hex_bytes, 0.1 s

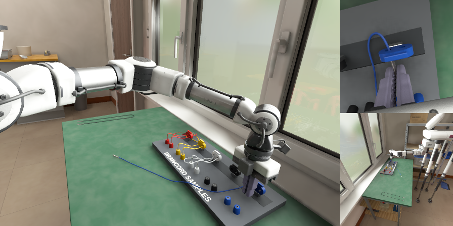R 238 407 438, 0 100 0, 48 1 -88, 4. Base. Camera 452, 1 37 93, 100 -3 0

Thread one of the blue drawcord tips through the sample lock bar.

800800800800800800DD2800800800
